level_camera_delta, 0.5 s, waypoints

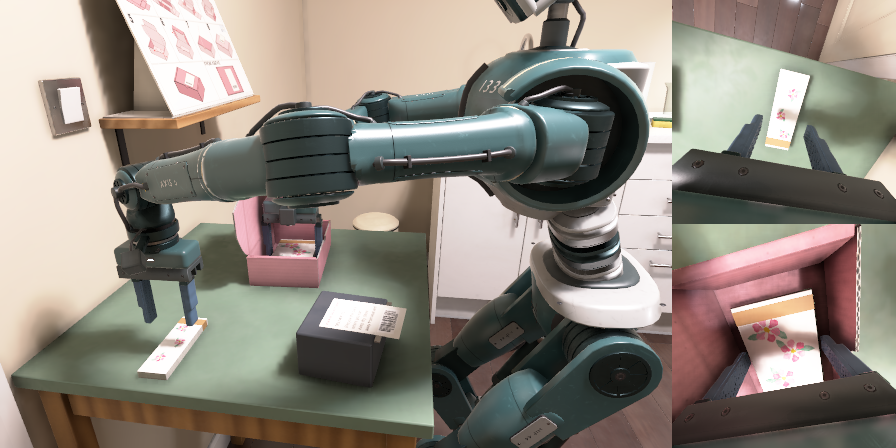R -103 406 859, 0 100 0, 99 0 -11, 98. L -265 373 566, 1 100 -1, -99 1 16, 58. Base. Camera 1217, -1 37 93, 100 2 0

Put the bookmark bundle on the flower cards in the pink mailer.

R509422514488522503489 L500548499500500500481 B500500500
